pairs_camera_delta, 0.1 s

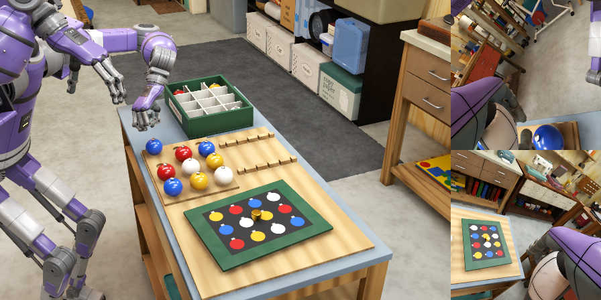R -268 -122 992, 2 85 53, 96 13 -26, 96, tips 15 -12 123, 21 106 124, 4 106 125, -13 107 122. L -232 -61 1473, 19 91 36, 63 -39 67, 5, tips 18 -33 106, 18 -62 108, 6 -44 74, -10 -41 66. Base. Camera 825, -2 -85 -53

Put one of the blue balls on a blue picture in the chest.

R: position x=+0 y=+0 z=+0 | L: position x=+2 y=+10 z=+4 grip=-1 thumb thumb_x=+0 thumb_y=+0 thumb_z=+0 index index_x=+0 index_y=+0 index_z=+0 middle middle_x=+0 middle_y=+0 middle_z=+0 ring ring_x=+0 ring_y=+0 ring_z=-1
